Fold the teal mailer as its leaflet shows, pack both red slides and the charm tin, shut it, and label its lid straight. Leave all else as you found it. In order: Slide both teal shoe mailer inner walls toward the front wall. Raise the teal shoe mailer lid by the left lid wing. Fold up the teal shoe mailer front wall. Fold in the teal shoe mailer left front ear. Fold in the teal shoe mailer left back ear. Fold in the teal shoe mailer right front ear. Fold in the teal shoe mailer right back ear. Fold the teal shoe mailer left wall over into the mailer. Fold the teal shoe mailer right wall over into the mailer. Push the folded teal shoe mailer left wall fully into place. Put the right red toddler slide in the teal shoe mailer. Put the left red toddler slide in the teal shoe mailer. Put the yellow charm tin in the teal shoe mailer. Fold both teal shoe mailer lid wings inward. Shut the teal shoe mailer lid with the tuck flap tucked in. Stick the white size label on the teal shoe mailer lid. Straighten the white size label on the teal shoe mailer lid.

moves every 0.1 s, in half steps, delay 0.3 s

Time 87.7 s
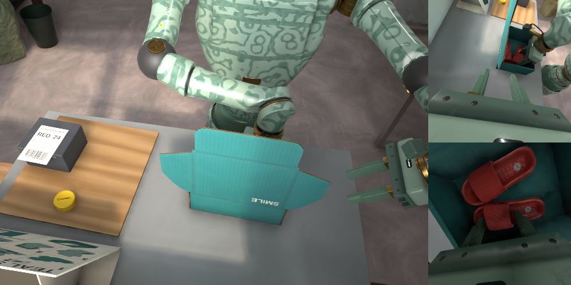C550 R532676372493598480405500533063e469615410 L568634336431571514518498598044e620615397

R429466506e429486513
R402486506502498501500e412502523
R391494508502496501500
R387498508502496501500
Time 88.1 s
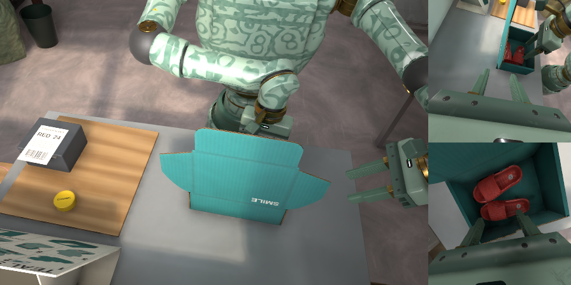C550 R527661373494598480405501532070e460607411 L568634336431571514518498598044e620615397

R385502509502496501500
R385502509503496500500
R387500508
R387500508502498501500
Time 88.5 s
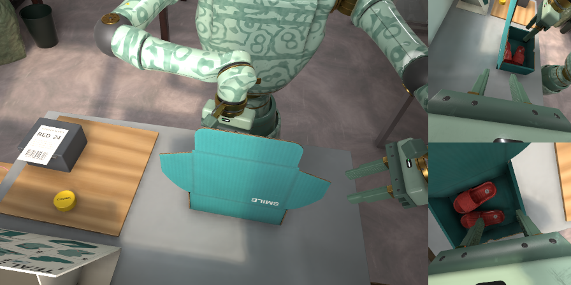C550 R503660374494598480404500529070e438608419 L568634336431571514518498598044e620615397

R387500508502496501500e433514563
R387500503502496501500
R387500496502496501500
R391500481500496500500
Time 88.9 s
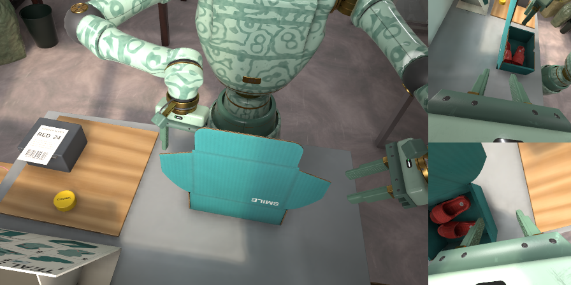C550 R478660376495598481404501527070e421610433 L568634336431571514518498598044e620615397

R396502467500496500500
R398504457502496501500
R400504451502496501500
R402504448500496500500
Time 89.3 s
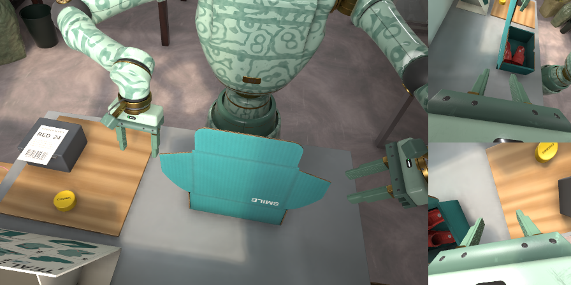C550 R453660373496598482403501523070e413611443 L568634336431571514518498598044e620615397

R403506446500494500500
R410522451
R419540455499498502500
R442550468
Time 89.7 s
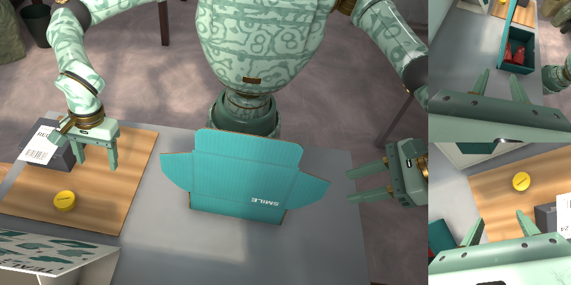C550 R431661362497599483402501520070e415613441 L568634336431571514518498598044e620615397

R467548481
R487530491
hold
hold
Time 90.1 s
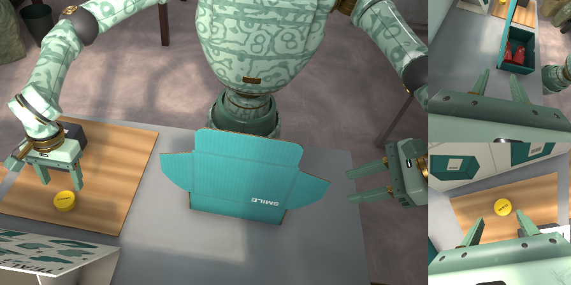C550 R415670354498599484402501518070e420617435 L568635336431571514518498598044e620615397

hold
hold
hold
hold
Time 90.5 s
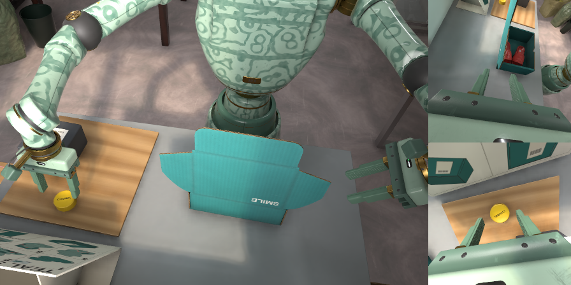C550 R414673353497598483402500518070e421617435 L568634336431571514518498598044e620615397

R502498501
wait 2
R502520501
R503542502
R502546501
R500536500500500500470
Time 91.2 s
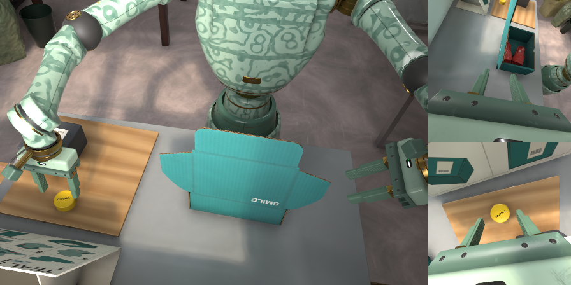C550 R414674353497598483402500518070e421618435 L568634336431571514518498598044e620615397

R502520501
hold
hold
R500498503
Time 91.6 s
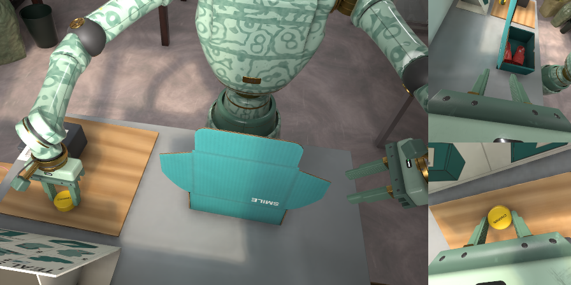C550 R414682353497598483402500518047e423622434 L568634336431571514518498598044e620615397

R500474503
R503444502500500500490
R517422510
R537418521
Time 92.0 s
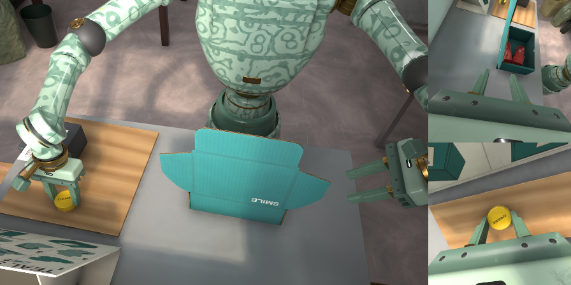C550 R415680353497599483402500518047e422621434 L568635336431571514518498598044e620615397

R562432534
R583450545e472476529
R595472553e478482524
R599488554e486490517
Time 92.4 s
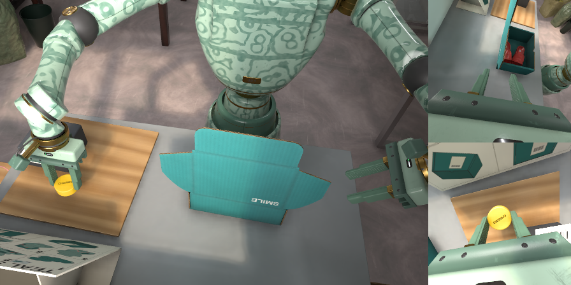C550 R422664357497598482402500518047e417615439 L568634336431571514518498598044e620615397

R602494553
R603496552
R609498541
R611498527
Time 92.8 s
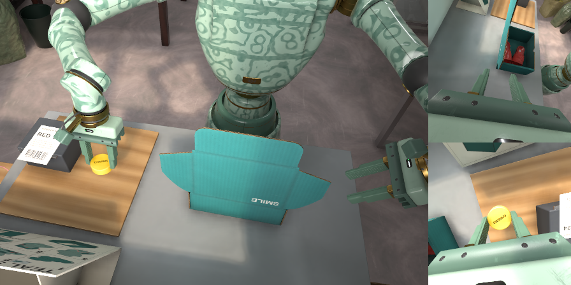C550 R444660368497598482402500518047e413612443 L568635336431571514518498598044e620615397

R612500511
R613502500
R613502490
R612500484
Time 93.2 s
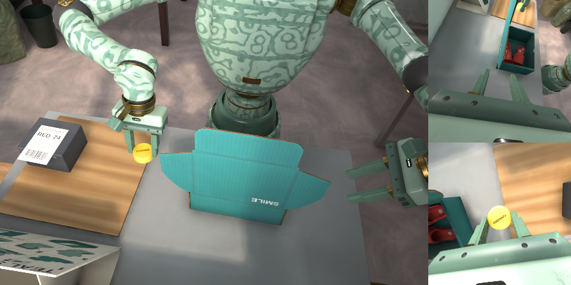C550 R468660374497598483402500518047e419611435 L568634336431571514518498598044e620615397

R610502483
R606502482
R586500486
R563500488
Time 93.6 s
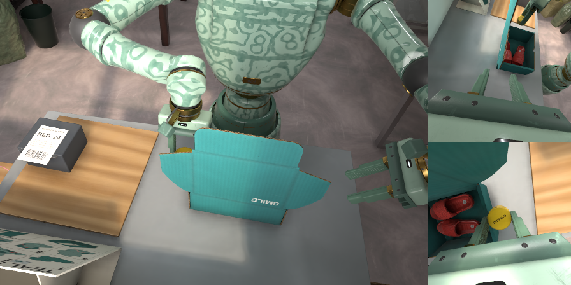C550 R493661371497599484402500518047e434610422 L568634336431571514518498598044e620615397

R532500493
R510498500
hold
hold
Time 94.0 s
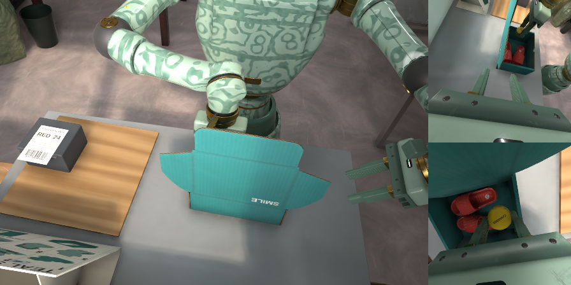C550 R507661368497599483402500518047e446610415 L568634336431571514518498598044e620615397

hold
R499500502
hold
R496500502
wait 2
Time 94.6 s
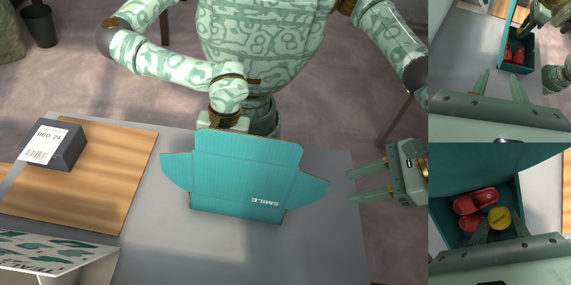C550 R507661369497599483402500518047e446610415 L568634336431571514518498598044e620615397

hold
R501528498
R499556494e507546505
R498570496
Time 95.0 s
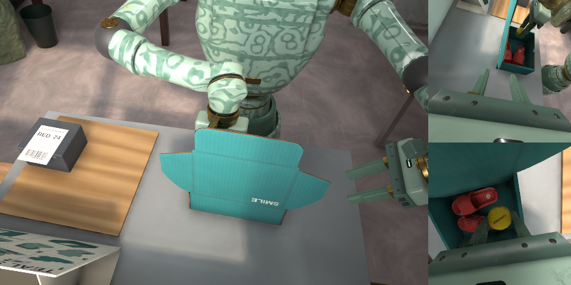C550 R506661369497599483402500518047e446610416 L568634336431571514518498598044e620615397

R498570499
R499562502
R500548503
R502534501499498502500
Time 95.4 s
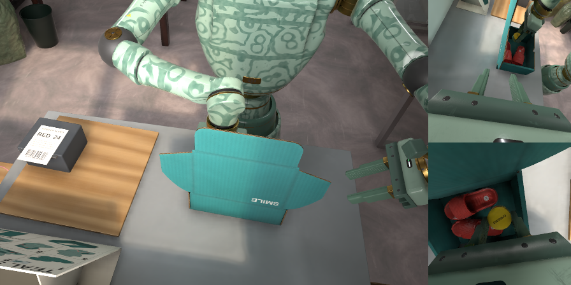C550 R506674368497599484402500518047e447620417 L568634336431571514518498598044e620615397

R502522501499498502510
R500510503500500500507
R499504502
hold
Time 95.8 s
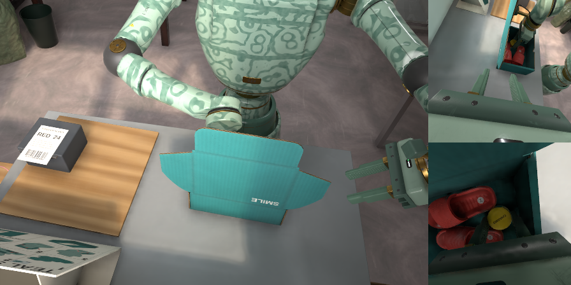C550 R506684368497598483402500517048e448625418 L568634336431571514518498598044e620615397

R500492500
R500468500
R500438500
R500416503
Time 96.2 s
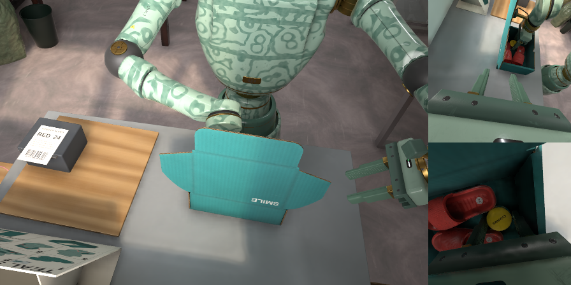C550 R506685368497599483402500518054e448625418 L568634336431571514518498598044e620615397

R497406505498496499490
R477408505493482495500
R454414509487466491500
R437430512485452487500
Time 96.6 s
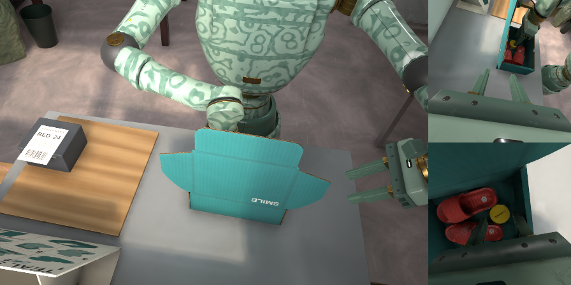C550 R506670368497598482401500517054e446615416 L568634336431571514518498598044e620615397

R432444513482444484500
R430452512480442483500
R433456508479442485500
R440460501479440485500
